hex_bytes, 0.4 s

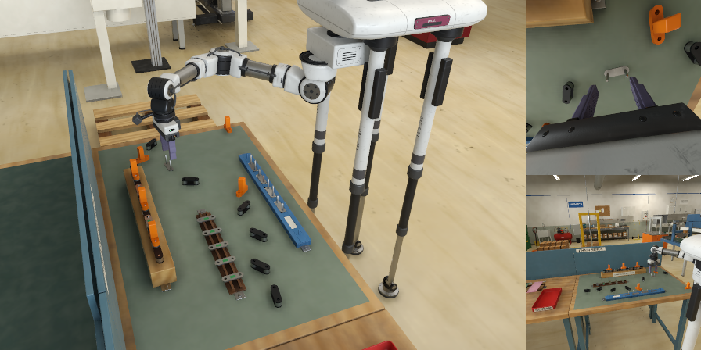R -305 812 1310, 0 100 0, -52 0 85, 57. Base. Camera 1738, 0 57 82, 100 -1 0

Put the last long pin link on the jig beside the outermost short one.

82183A8048008008007C6800800800
